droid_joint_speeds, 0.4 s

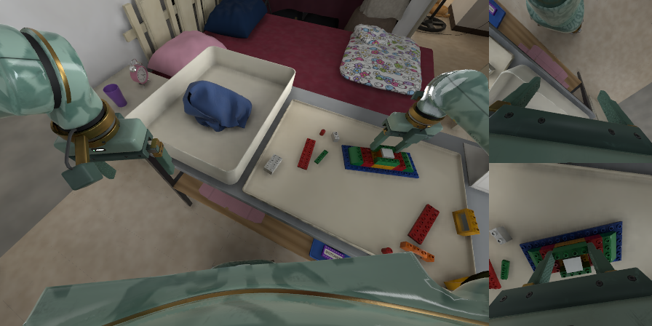R joints 34 64 -21 94 106 -118 -115, 459 -481 56, 0 0 -100, -23 -97 0, 63. L joints 96 53 -76 138 137 -122 127, 356 193 195, 0 0 -100, 0 100 0, 110. Torso joints 254. Base. Camera 168 -5 512, 51 -4 -86, -8 -100 0

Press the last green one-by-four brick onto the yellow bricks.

[-0.03, -0.03, 0.01, -0.02, -0.06, 0.05, -0.04, 0.51, 0.00, -0.01, 0.00, 0.00, 0.00, 0.00, 0.00, 0.00, -0.001, 0.000, 0.000, 0.000]
